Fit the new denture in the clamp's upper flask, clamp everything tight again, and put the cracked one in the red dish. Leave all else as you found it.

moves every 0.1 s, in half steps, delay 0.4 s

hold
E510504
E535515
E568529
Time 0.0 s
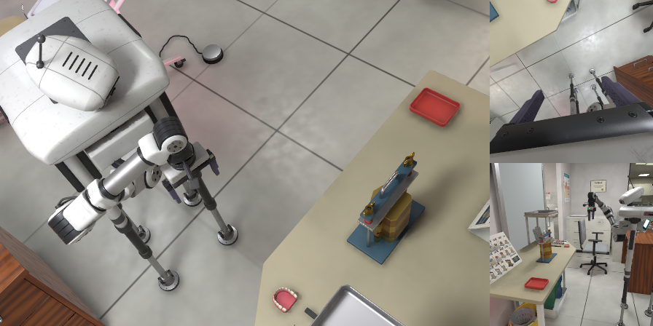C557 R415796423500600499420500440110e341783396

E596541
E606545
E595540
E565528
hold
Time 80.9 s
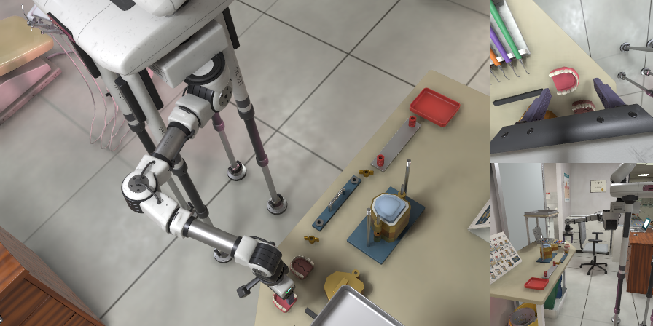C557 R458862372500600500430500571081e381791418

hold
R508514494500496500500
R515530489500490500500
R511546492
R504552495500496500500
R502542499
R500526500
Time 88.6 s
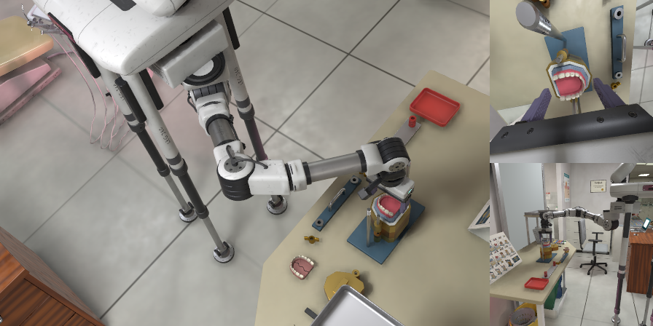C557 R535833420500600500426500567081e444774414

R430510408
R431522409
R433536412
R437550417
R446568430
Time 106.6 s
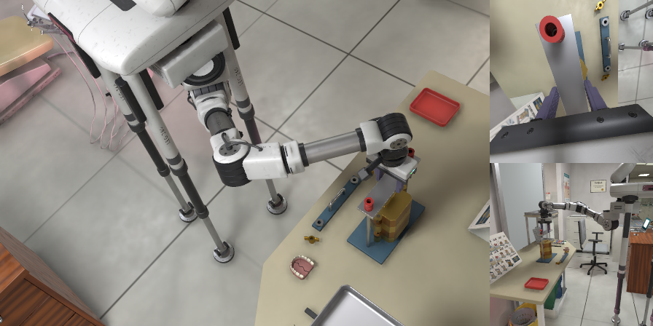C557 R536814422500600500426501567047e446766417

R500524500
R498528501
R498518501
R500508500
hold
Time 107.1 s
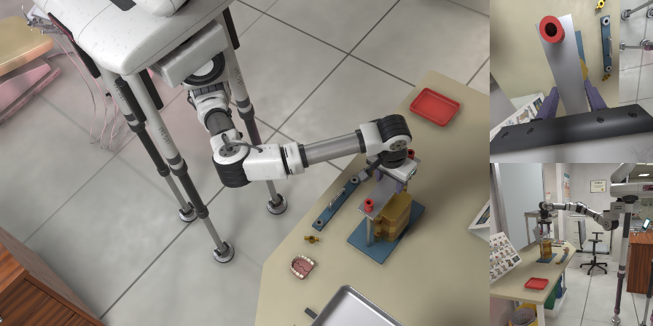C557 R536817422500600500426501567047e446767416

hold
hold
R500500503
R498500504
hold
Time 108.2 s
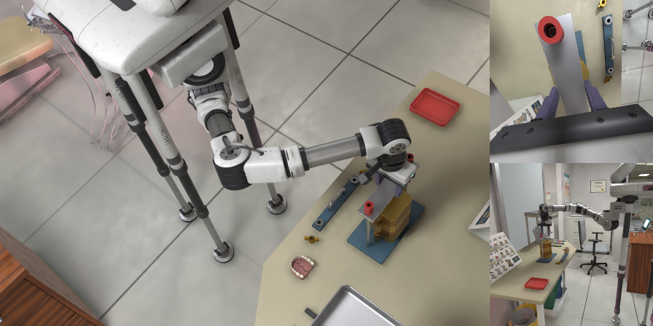C557 R536820422500600499426501567047e446768416

hold
R498496501502500499500
R498496501503500498500
R498496501503500498500
hold
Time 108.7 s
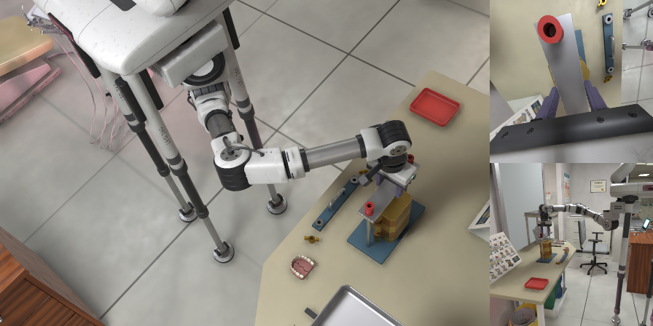C557 R536820422500600500426501567047e446768416

hold
R500514500
R500532500
R498546501
R498546501
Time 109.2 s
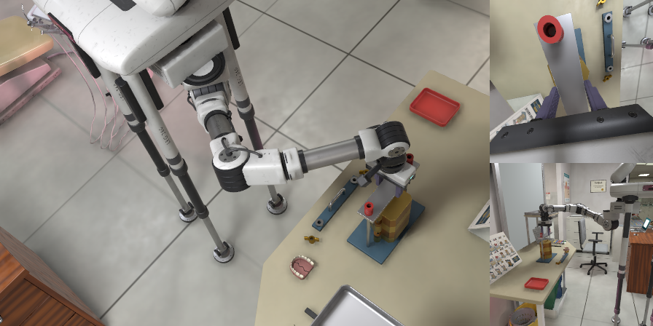C557 R536820422502600501426500567047e445769416

R498534501
R498522501
hold
hold
R498504501500500500518
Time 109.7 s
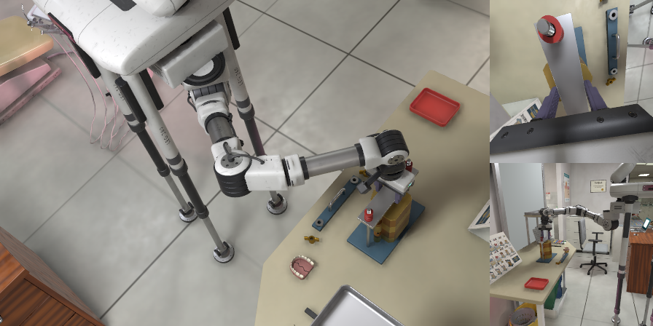C557 R536830422502600501426500567047e445774414

hold
hold
hold
hold
R500498500
hold
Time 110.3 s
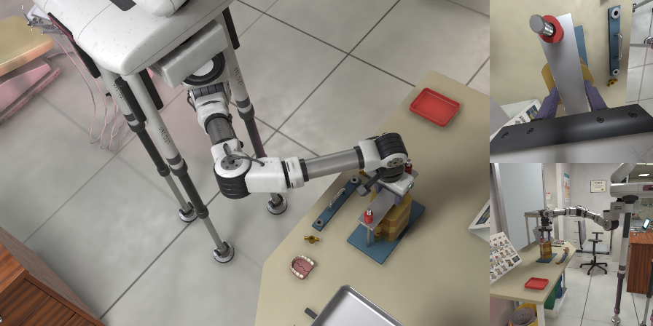C557 R536832422502600501426501567054e445774414

R502492499
R498482501
R488470511
R475464523498500501482
R450470544
R430482564
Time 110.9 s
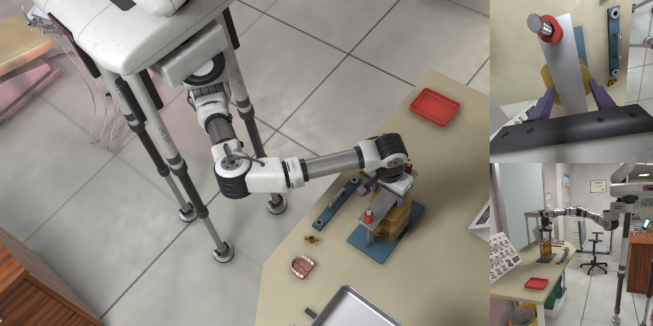C557 R536831422502600501426501567065e445773414

R419508572501500502500
R422536570
R434568558
R448588548
R462600536501500502500
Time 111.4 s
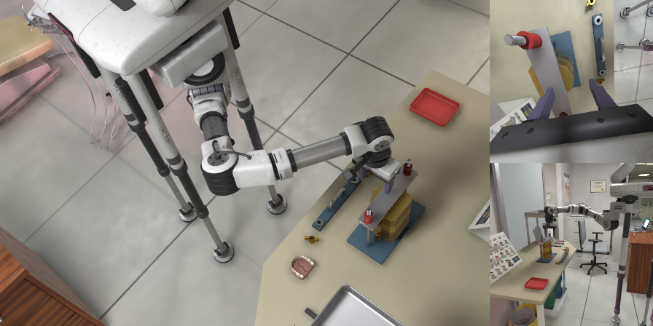C557 R524824433502600500426502567063e433768413

R470600527
R480582517
R488556511
R495532506498500501500
R498516501
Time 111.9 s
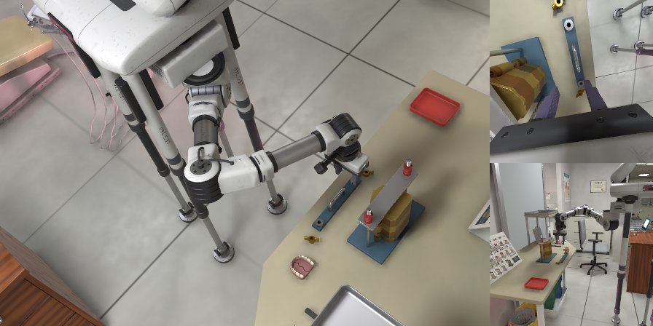C557 R510845445501600500426501567047e427776411

R500506500
hold
hold
hold
hold
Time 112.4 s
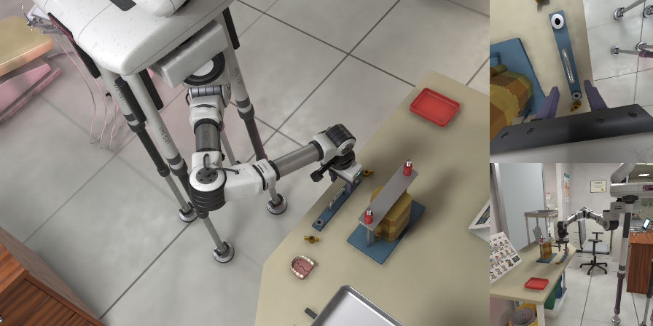C557 R508856447500600499426500567047e427779410

R498506497
R494516495
R484542485
R475566476
R476572478
R485560486500498500500
R494542495
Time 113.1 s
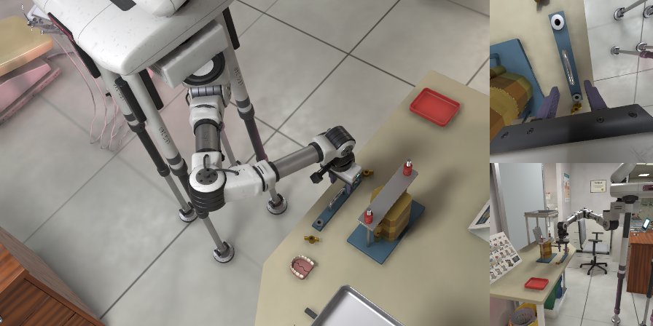C557 R507858446500600499426501567047e426781409

R498526497
R500512500
hold
hold
R500498500500500500470
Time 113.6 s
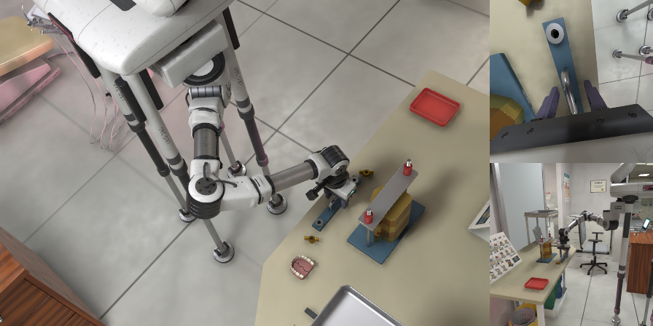C557 R503873442500600500425500566047e423788409

hold
hold
hold
hold
hold
hold
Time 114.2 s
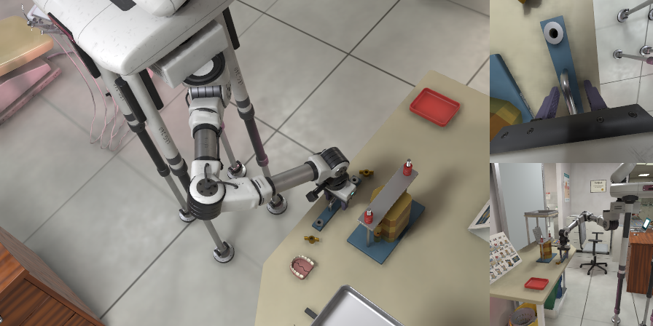C557 R503874442500600500425500566046e423788409

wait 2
R500496500
R502480499
R505458496
R510438493
R514424492
R519420489
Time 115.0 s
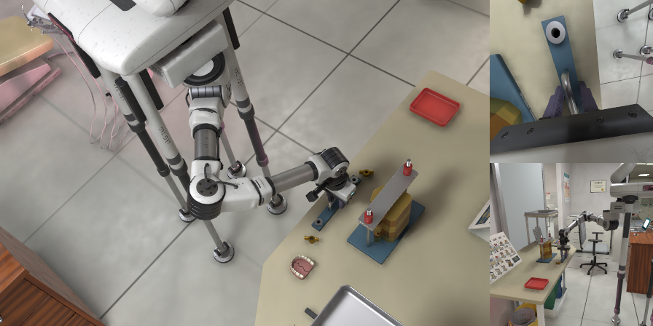C557 R503873442500600500425500566030e423788409

R521422487
R522424486
R522426486
R524426485
R524426485500502500500
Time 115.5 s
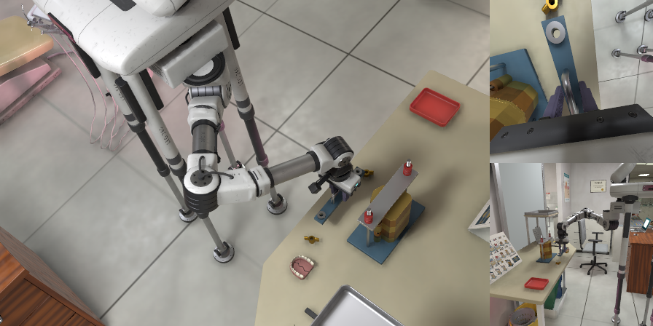C557 R507855440500600500425500566030e423778410

R525426484
R527428483
R530430483
R531430482
R535432480
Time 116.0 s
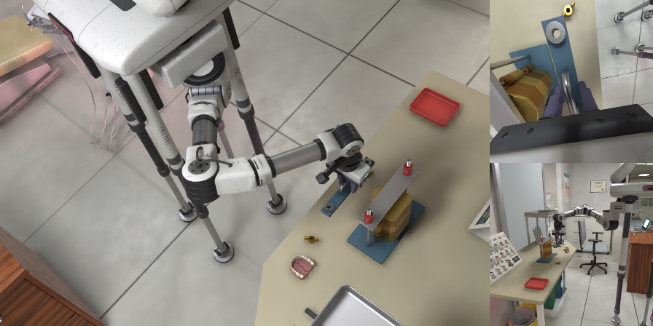C557 R513836436500600500426500567030e426770412

R535434477
R539436476
R543440474
R546452471
R548464470
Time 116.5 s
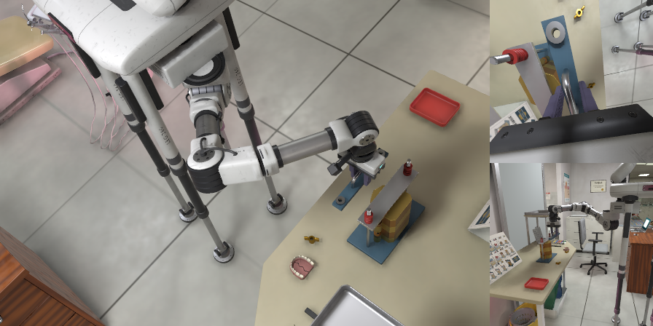C557 R521819431500600500426500567030e432764415

R543480474
R535494480
R521502487
R510502493
hold
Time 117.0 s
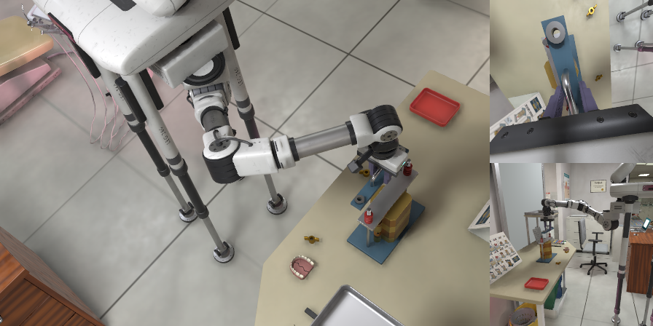C557 R533809424500600500426500567030e444762418

hold
hold
hold
hold
R500506500
R500514500
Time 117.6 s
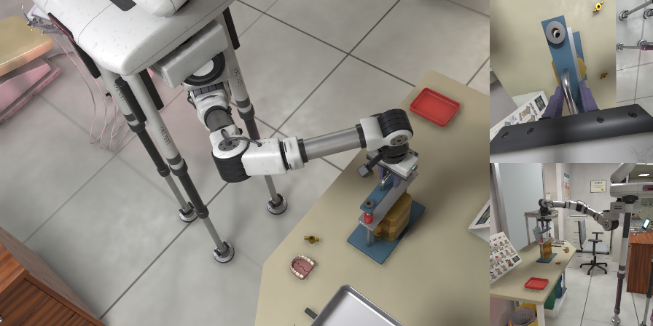C557 R536810422500600500426500567030e446763418

R500518500
R500514503
R500506503
hold
R500496500
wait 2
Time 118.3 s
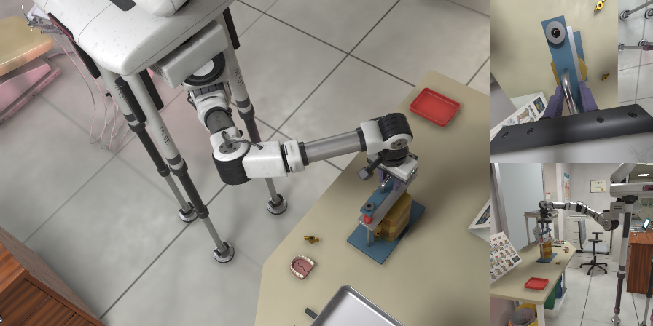C557 R536814422500600500426500567030e446764417

hold
R498498501
R498512501
R499526498
R500526500
R500518500
hold
R498500501
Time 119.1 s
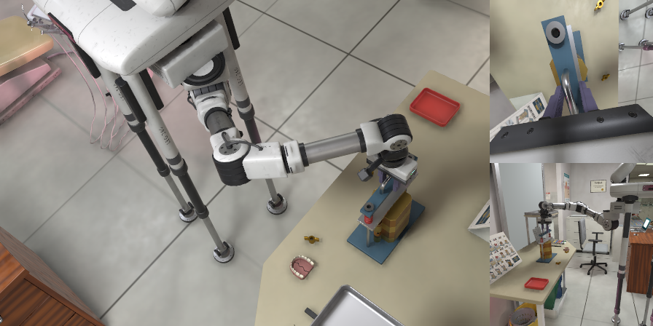C557 R536816422500600500426500567030e446766417

hold
hold
R498504501500500500518
hold
hold
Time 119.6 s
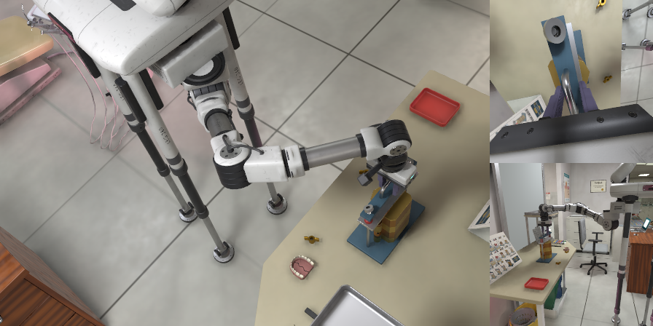C557 R536820422500600500426500567030e446767416

hold
R500500500
hold
R500490500
R500476500
R493460490500506500500
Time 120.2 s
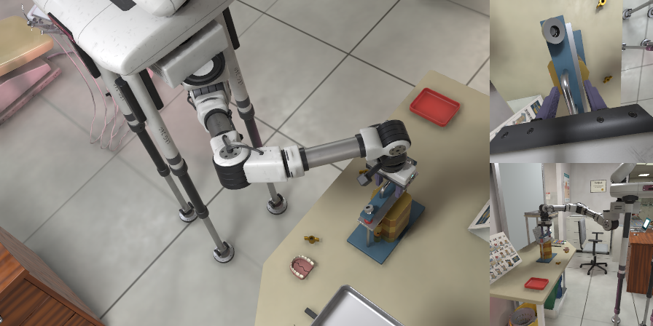C557 R536821422500600500426500567048e446767416

R478444474500516500500
R457442452500526500500
R440450435500528500500
R439472433500528500500
R451498449501526502500
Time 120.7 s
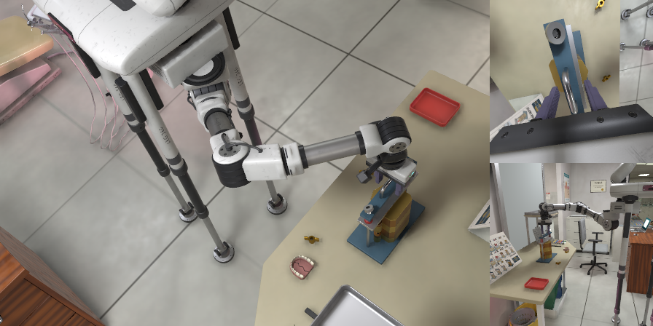C557 R535814421500600500428500569048e444764417

R470522470501520502500
R488542487
R498546497
R500536500
R500518500
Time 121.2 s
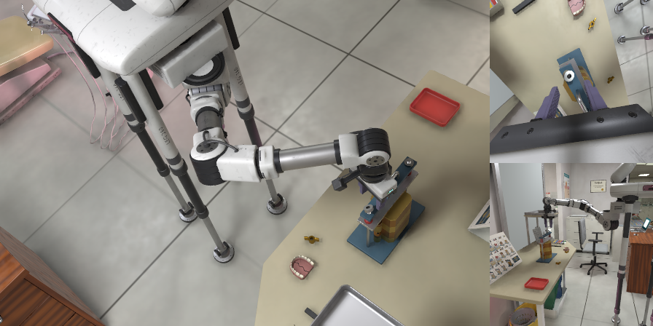C557 R522807407500600500446500584048e432761416

hold
hold
R500500500500500500471
hold
hold
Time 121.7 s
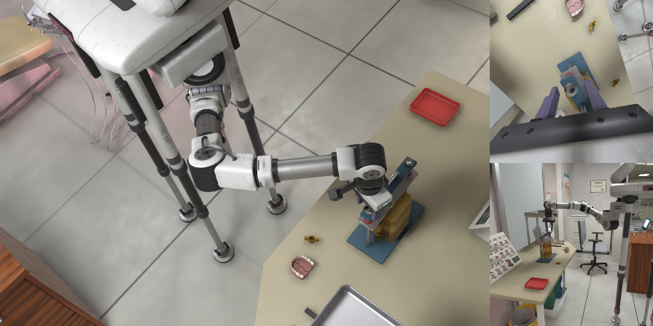C557 R521815406500600500448500585048e432764414

hold
hold
hold
hold
hold
R500494500
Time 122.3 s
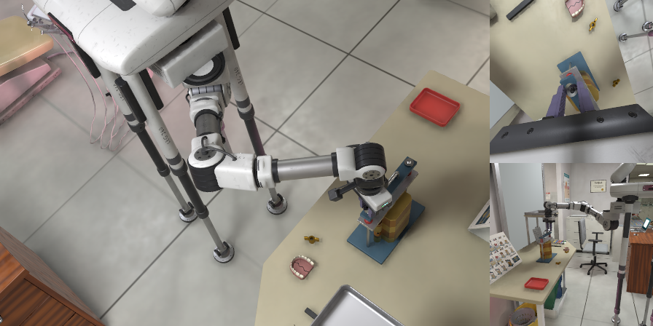C557 R521815406500600500448500585022e432764414

R501486502
R506478505
R511476512
R517486520
R517496520
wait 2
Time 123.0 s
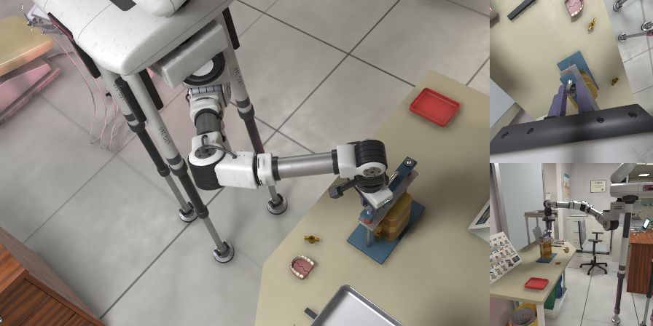C557 R522811407500600500448500586019e433763415

hold
hold
hold
hold
hold
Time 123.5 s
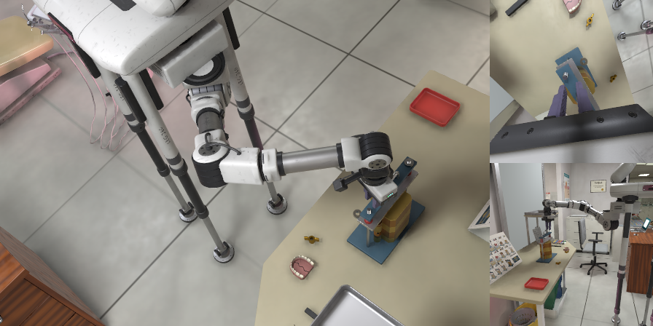C557 R524811410500600500448500586019e435762416

hold
R500500500500500500514
hold
hold
hold
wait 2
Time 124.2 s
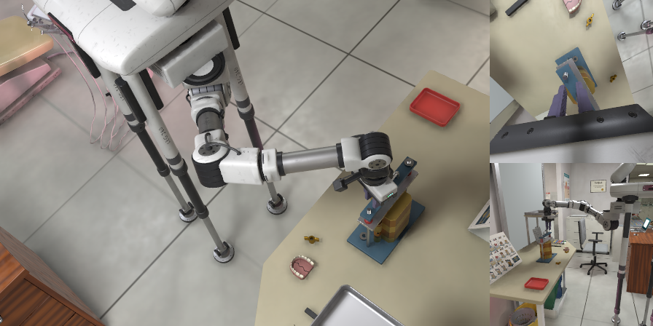C557 R525811410500600500448500585019e435762416

R492500506
R474500519
R460500530498504497500
R454504531496514491500e434510491
R455510530494522485500e425524488
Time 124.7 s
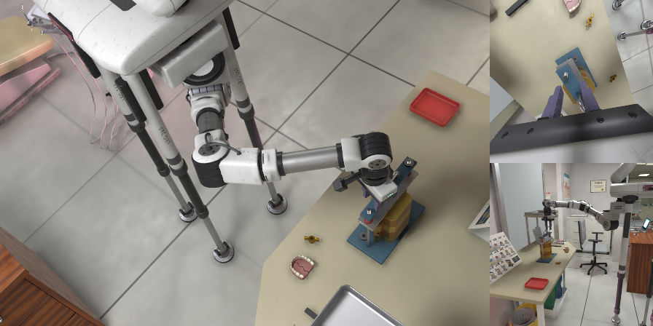C557 R524811410500600500448500585033e434762415

R457516526493526480500e424520494
R460520527493526480500e424510501
R462526526494524482500
R465532523496524481500
R468538521496524481500
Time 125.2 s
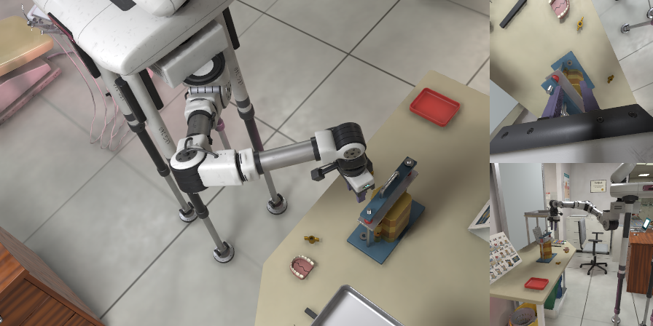C557 R513813417510599495461509592033e417764414

R471542518497524480500
R476546515497524480500
R482550509496524478500
R488554507498524477500
R492556503501524477500
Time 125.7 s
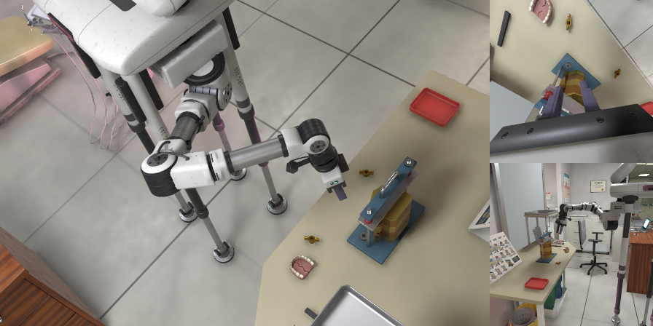C557 R504822423525596486484518597033e400767415

R497556500501522477500
R503554498501522477500
R508554494501522477500
R514554492502520476500
R517554490502520476500
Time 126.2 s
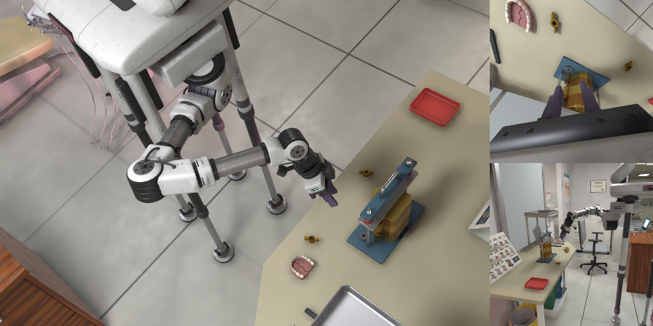C557 R501836424540589478510520598033e390776416

R521552487502520476500
R524548485503520473500
R528546484503520473500
R530542483504520475500
R528536484505516476500
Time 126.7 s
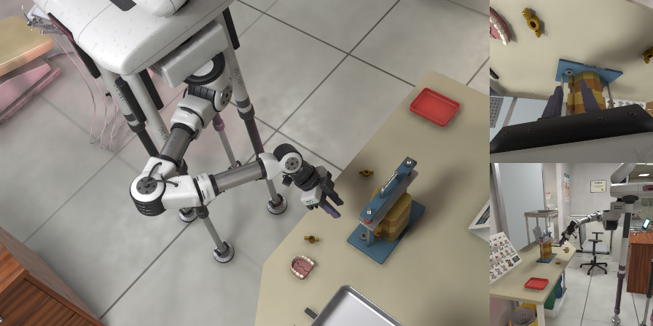C557 R505850422553579471532513594033e386795415

R525530487503510483500
R522524489501506492500e508536504
R514516492e512514499
R506508495e504506499
hold
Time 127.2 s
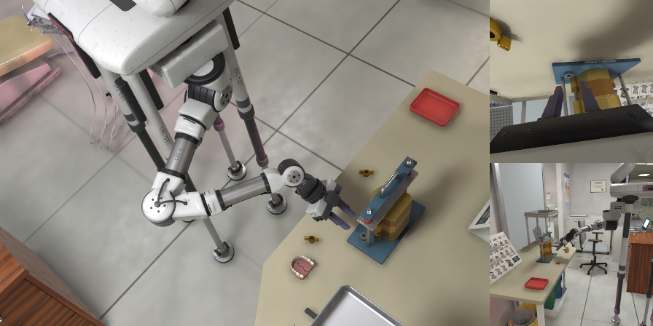C557 R512860417564568464547501588033e386817418

hold
hold
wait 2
R502502499
R505504496
R513514488
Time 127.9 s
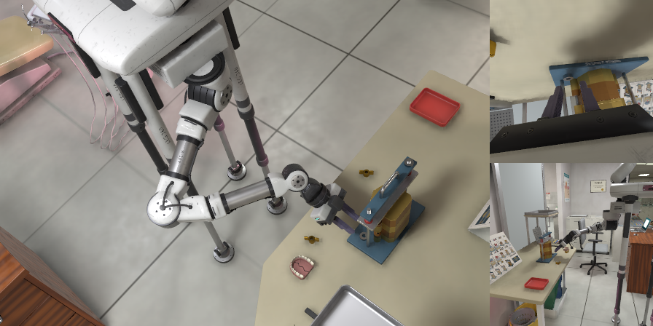C557 R514862416565567464548501588033e388819418

R520522480500500497500
R526528478e519512496
R526528481
R521522487
R514516492
hold
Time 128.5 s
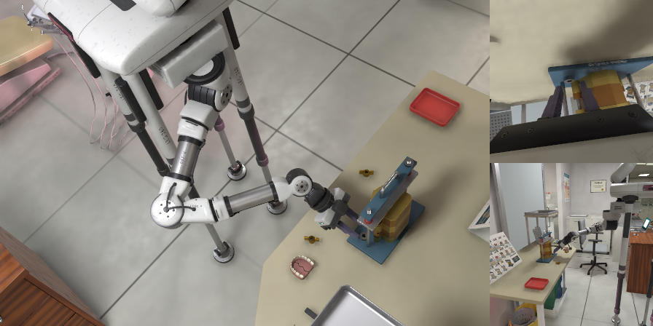C557 R518867413565567464548500587033e391821418

R502502499
hold
hold
R500502500500500500479
hold
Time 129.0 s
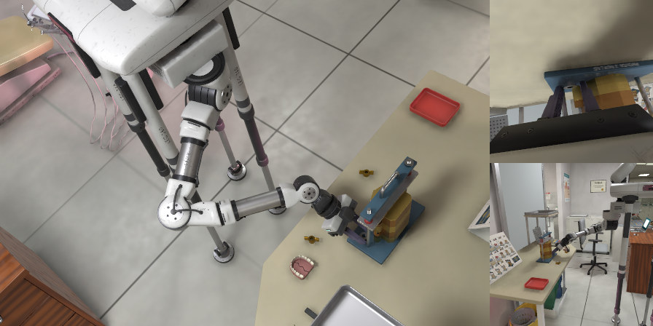C557 R521870411565566464548500588033e394823417

R500500500
hold
hold
hold
hold
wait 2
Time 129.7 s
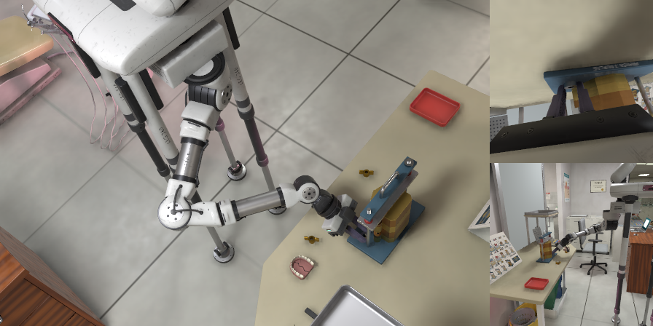C557 R521870411565566464548500588021e394823417

hold
hold
hold
R502500499
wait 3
R492488503
R484474509
R475452513
R469436515
R468424514e473446497
R474420512e476438495
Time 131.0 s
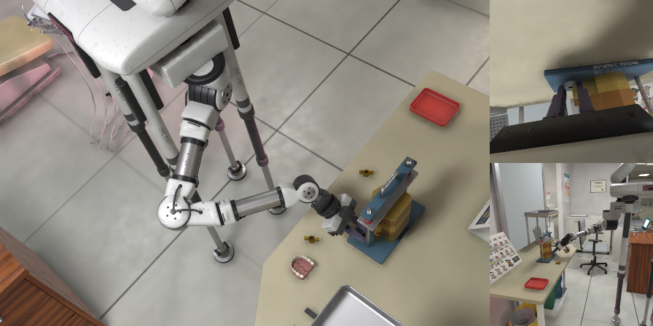C557 R520867411566566464548500588021e392822417

R479418508
R482418506
R485418503
R488416501
R490414497e493436500
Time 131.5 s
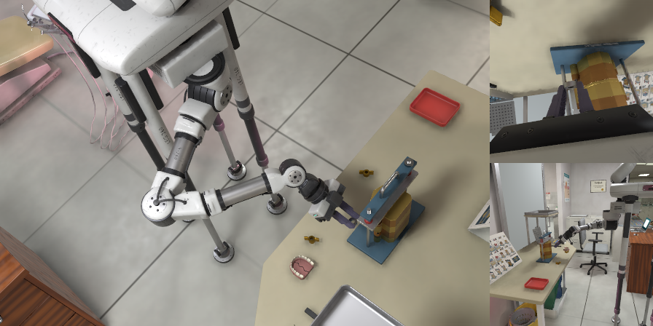C557 R513848415565566464548500588021e386809417

R495414496
R503416490
R511418485
R521426477
R528440474
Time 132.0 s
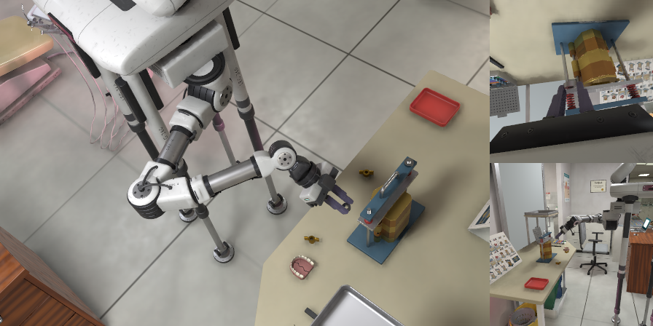C557 R509826415565567464548500588021e383794417

R533462474
R532482476
R524496482
R513500491
R505502496
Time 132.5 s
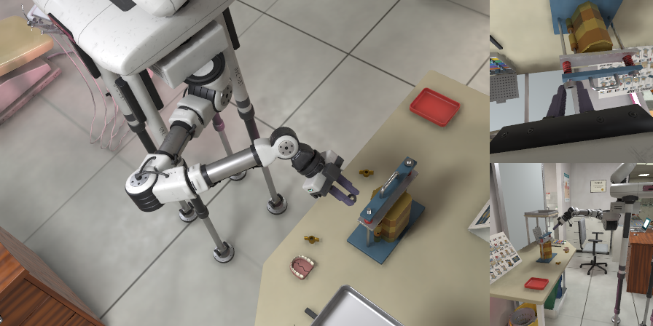C557 R515809410565567464548500588021e388784415

hold
R500500500
hold
hold
hold
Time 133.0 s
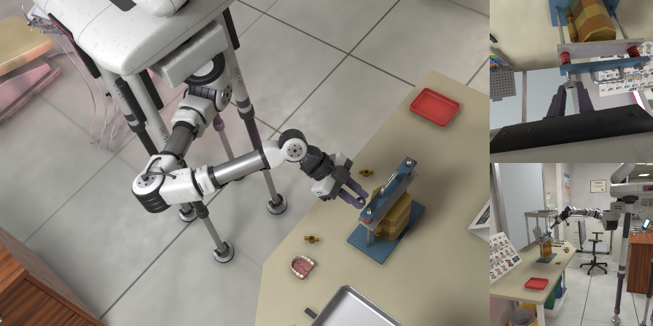C557 R519808408566567464548500588021e392784414

R505502496
R511502492
R518506484
R521508482
R516510488
R506508495
R502504499
hold
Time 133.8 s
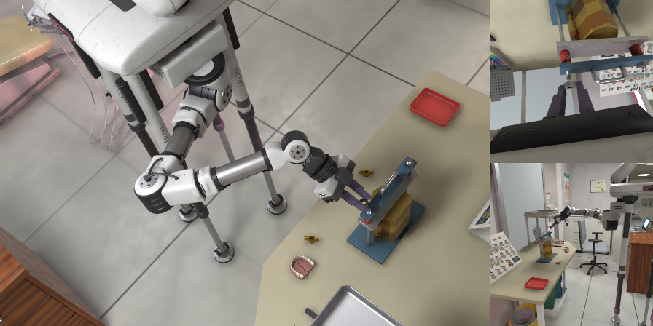C557 R521809405565567464548500588021e395784413

hold
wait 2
R500504500
R500508500
R501514502
R501518502
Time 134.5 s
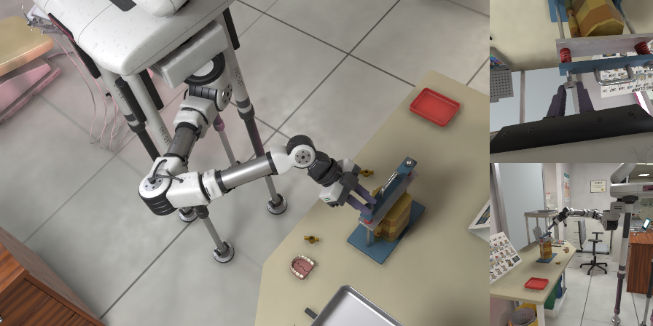C557 R523810404566567464548500588021e396785413

R500520500
R500516500
R500510500
hold
hold
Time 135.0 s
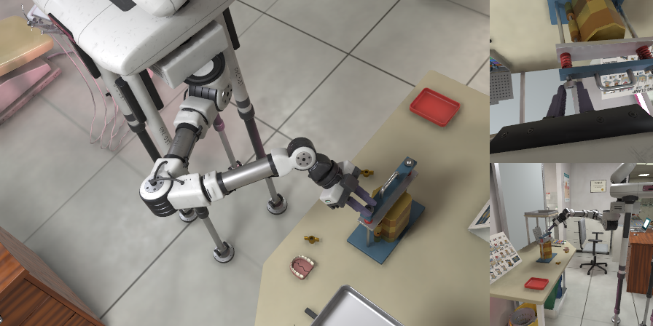C557 R523814404566566464548500588021e396787412

hold
R500500500500500500519
hold
hold
hold
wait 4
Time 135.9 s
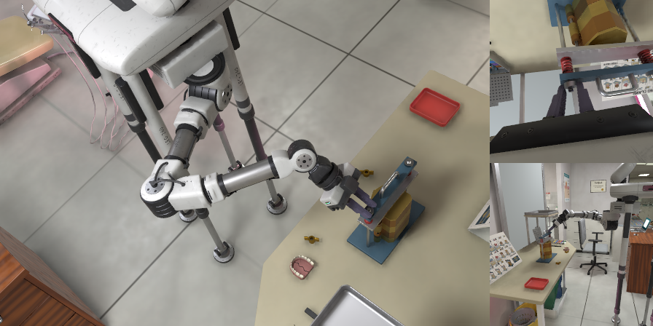C557 R523815404566567464548500588026e396788412

R491492504
R477478512
R467468519496496505500
R469470522492488513500
R475476526490482520500e491448512
R481482531489480523500
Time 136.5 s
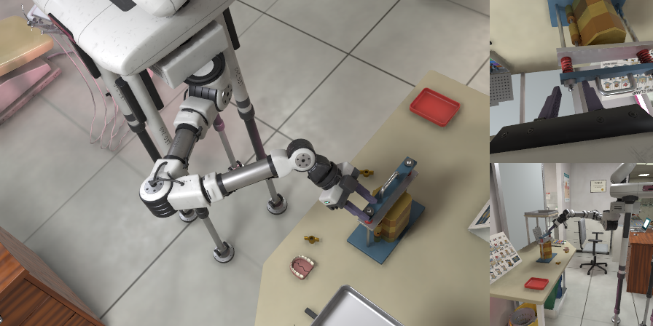C557 R521814405566567464548500588040e394787413

R484488539488478521516
R489494543488478521500
R494500546491478521500
R498504551491478521500
R501510552490476520500
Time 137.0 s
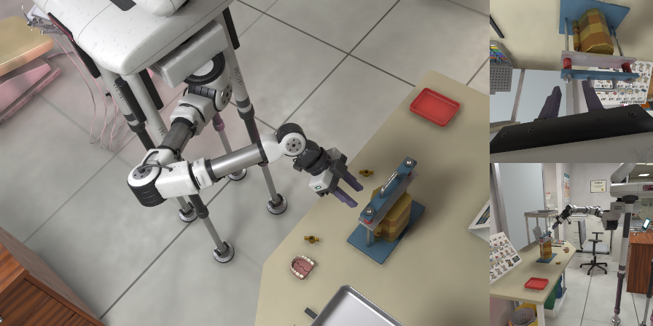C557 R514808413560573467533515593040e391776416

R503514552490476520500
R508518551493476520500
R509520550493476520500
R510524547493474520500
R510526547494474519500
